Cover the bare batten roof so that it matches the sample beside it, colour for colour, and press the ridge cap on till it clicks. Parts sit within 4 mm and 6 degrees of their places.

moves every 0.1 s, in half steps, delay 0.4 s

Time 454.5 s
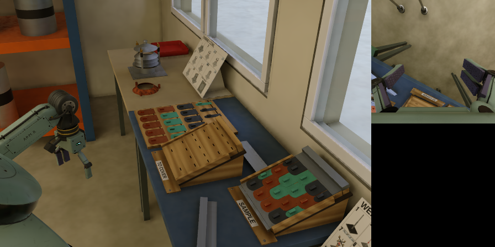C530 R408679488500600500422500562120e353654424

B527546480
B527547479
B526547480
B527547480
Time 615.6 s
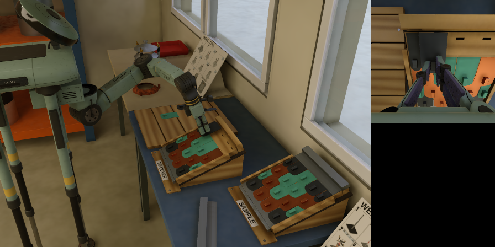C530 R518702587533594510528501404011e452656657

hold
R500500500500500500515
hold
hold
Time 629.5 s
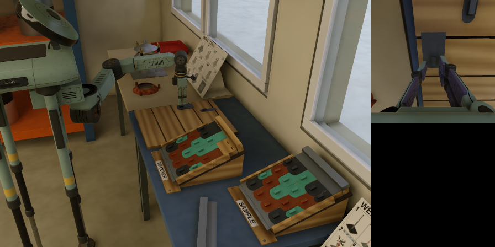C530 R492723699500600500527500404026e403674692

R502520499
R500518500
R500514500
R500510500
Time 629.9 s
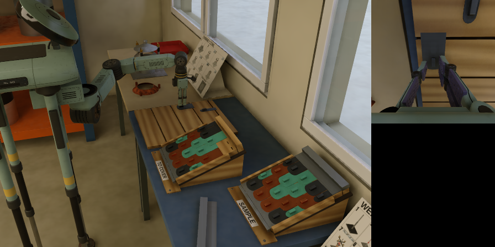C530 R492724698500600500528500404026e403675692

R500506500
hold
hold
R500500500500500500474
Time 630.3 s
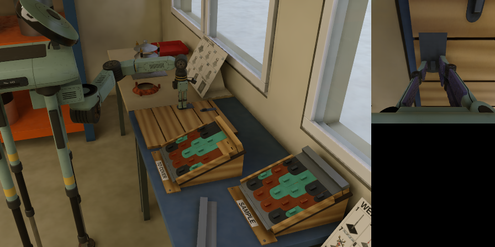C530 R492727698500600500528500404026e403676692

hold
hold
hold
hold
hold
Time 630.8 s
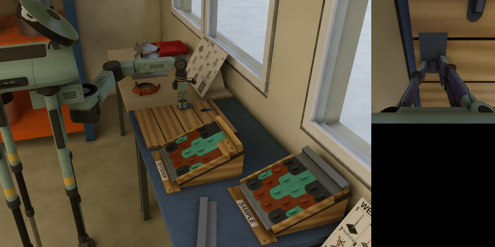C530 R492728698500600500528500404025e403677692

R500498500
R500484500
R500468498
R504454482
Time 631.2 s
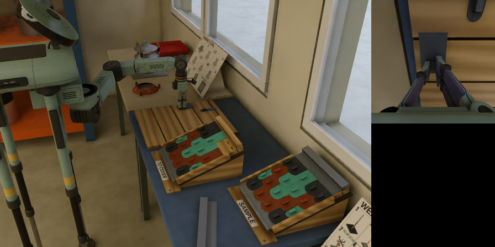C530 R492728698500600500528500404011e403677692

R507446463
R513450433500500498500
R517458411
R520464398501500496500
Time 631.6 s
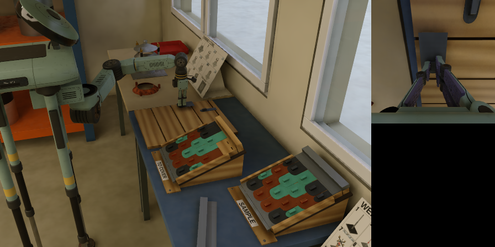C530 R493722697500600500528500404011e403673692

R520464398501500494500e523484491
R520466398502500492500
R522468396500500492500
R523472394500500492500
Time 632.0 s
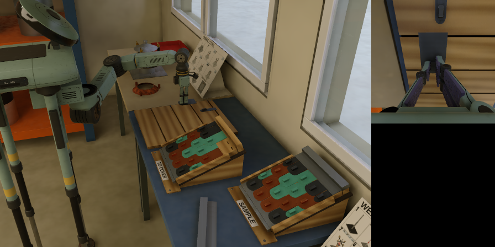C530 R495713682501600501528501404011e405669690

R523472394502500490500
R522472396502500490500
R522472396500500492500
R522476396502500492500
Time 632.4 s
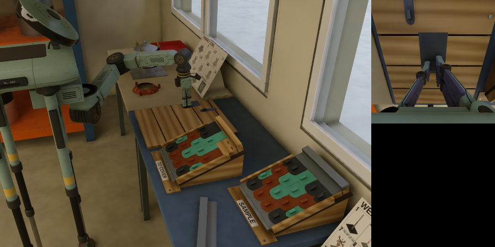C530 R499706659507600502529500404011e411664688

R523476394502500490500
R523478394502500490500
R523478394502500492500e559484456
R524480397502500492500e572508455
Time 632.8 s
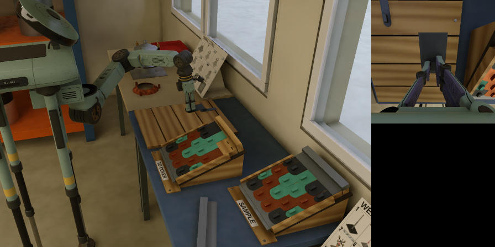C530 R504700636514599504529500404011e420658683

R526480395502500490500e571504449
R526484395502500490500
R525486393502500490500
R526488395500502490500e559496432
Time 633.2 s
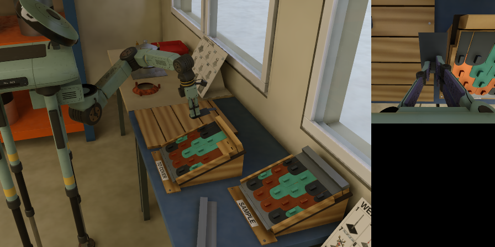C530 R509694610521598507529500404011e436653671

R527490393502502490500e566514427
R528496398502500492500e559508421
R529502402502500492500
R531510413
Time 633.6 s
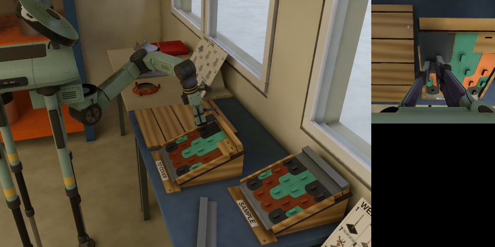C530 R514691590526596508529500404011e446650660

R529518429
R526528451499500498500
R521534470
R515532489
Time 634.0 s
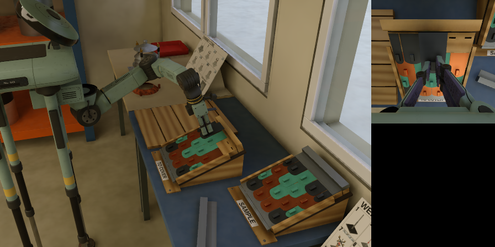C530 R521692565531594510529501404011e461651638

R508524500
R503512503
R501504502
hold
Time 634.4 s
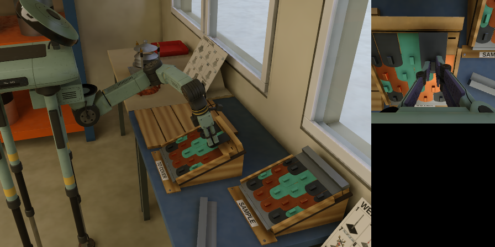C530 R525697558532594510529500404011e465653631

hold
hold
R502504500
R504508501502500500500
R506512501
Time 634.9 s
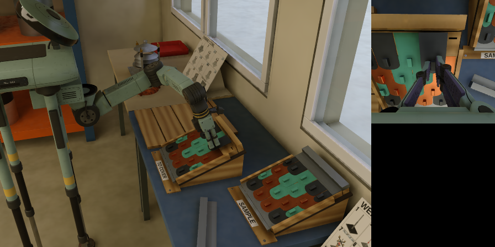C530 R526700558532594509529500404011e465655632

R506514501
R504512501
R502508500
R502504500
hold
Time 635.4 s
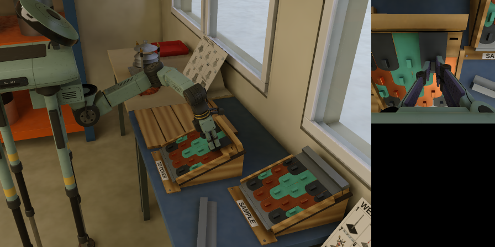C530 R527702558532594510529501404011e466656631

hold
hold
R500500500500502500515
hold
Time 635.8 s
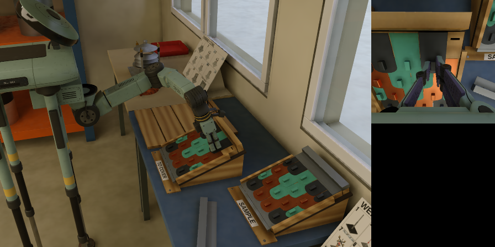C530 R528704558532594510529500404011e466657631

R500500500500500500500
hold
hold
hold
R496492499
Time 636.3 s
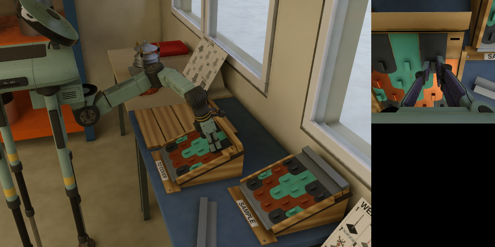C530 R528704558532594510528500404020e466657632

R492478498
R488464509
R483452529
R482454558500500502500
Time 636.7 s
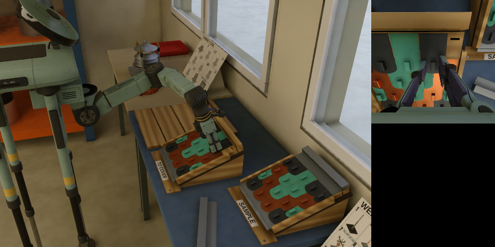C530 R527703558532594510528500404026e466656632

R486462585499500506500
R490476603498500508500e465504572
R493488609498500508500e464512574
R494496612498500510500
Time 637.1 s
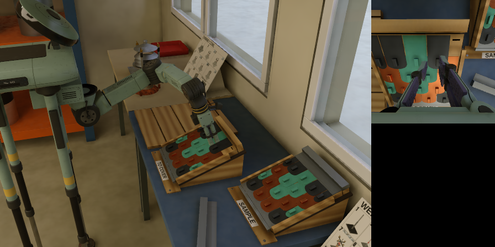C530 R524695562532594510528500404026e464653634

R495500608498500510500
R497504610498498510500
R497506608498498510500
R499510611498500510500
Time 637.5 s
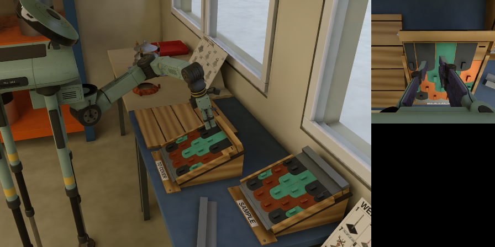C530 R523690587527596508528500404026e454654653

R499512611498500510500
R501514609498500510500
R501518609498500510500
R500520607498500508500e474528531
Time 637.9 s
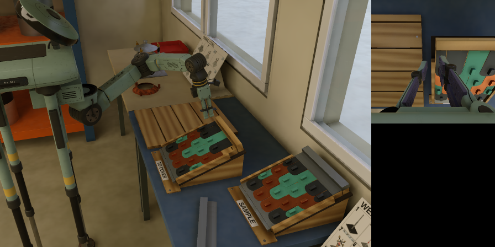C530 R522691609521598506528500404026e447656663

R499522609498500508500e480526526
R502524605498500508500
R502526605500500508500
R500530605500500510500
